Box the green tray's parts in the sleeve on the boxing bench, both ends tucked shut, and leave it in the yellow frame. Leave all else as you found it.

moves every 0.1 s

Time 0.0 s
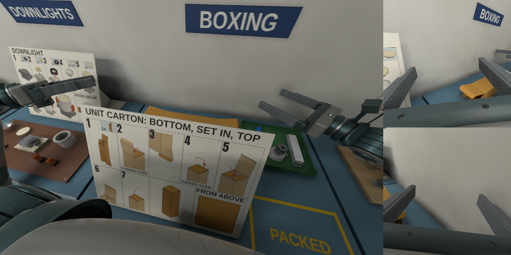C549 R569569350441507581581504559128e662569230 L412556358581507558556467424128e352613261

R500499499 L500499499
R500498499 L500498499
R500495499e500496501 L500495499e500496500
R500491499e500492500 L500491499e500491500
R500485499e500486500 L500485499e500486500
R500481499e500482500 L500481499e500481500
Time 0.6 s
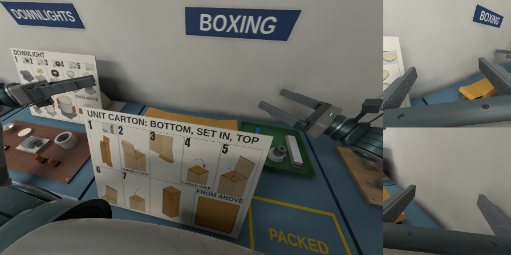C550 R569569350441507581581504559128e662569230 L412556358581507558556467424128e352612261

R500476499e500477501 L500476499e500477500
R500472499e500473501 L500472499e499473501
R500468499e501470501 L500467499e498470502
R500467499e501469501 L500466498e498469503
R500469499e500471501 L500469499e499471501
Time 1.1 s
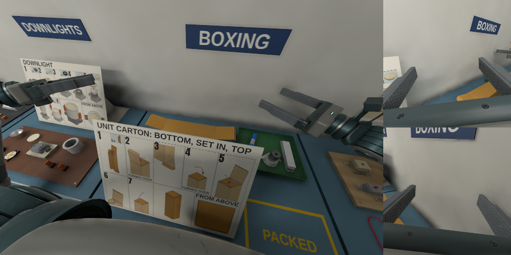C549 R569568350441507581581504559128e662567230 L412555358581507558556467424128e352610262

R500470498e500472500 L500471499e499472501
R500473498e500475500 L500474499e500474500
R500473499e500475500 L500473499e500474500
R500473499e500474501 L500473498e500474500
R500474499e500474501 L500473499e500474500
